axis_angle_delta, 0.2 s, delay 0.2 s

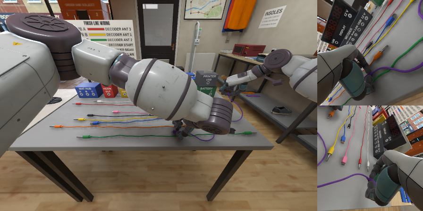R 851 -428 93, 33 -11 -94, 36 93 2, 0, tips 24 44 133, 27 72 135, 8 56 79. L 630 -86 3, 5 38 -92, -99 -8 -8, 0, tips 24 -44 133, 27 -72 135, 9 -56 80. Base. Head 0 33. Camera 268 0 396, 84 0 -55, 0 -100 0

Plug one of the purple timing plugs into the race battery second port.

right position: 6.2 3.7 -0.4; rotation: -0.03 0.06 1.00 16.3; thumb: 0.1 0.8 -0.4; index: 0.1 -0.8 -0.4; middle: 0.0 0.0 0.0
left position: 0.0 0.0 -0.1; thumb: 0.1 -0.4 -0.2; index: 0.1 0.4 -0.2; middle: 0.0 0.0 0.0
base: 0.0 0.0 0.0
